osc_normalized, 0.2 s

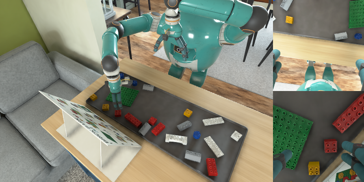R 656 -144 91, 0 1 -100, 83 56 0, 87, tips 0 -55 146, 12 48 147, -12 48 147. L 438 32 293, 0 0 -100, 0 -100 0, 126, tips 0 75 145, 12 -74 147, -12 -74 147. Base. Camera 1089 293 775, -56 -41 -72, -52 85 -8

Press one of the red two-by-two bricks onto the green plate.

[0.149, 0.000, -0.108, 0.000, 0.000, 0.000, -0.12, 0.000, 0.028, 0.001, 0.000, -0.042, 0.000, 0.000, -0.042, 0.000, 0.000, 0.000, 0.000, 0.000, 0.000, 0.000, -1.00, 0.000, 0.000, 0.000, 0.000, 0.000, 0.000, 0.000, 0.000, 0.000, 0.000, 0.000, 0.000]
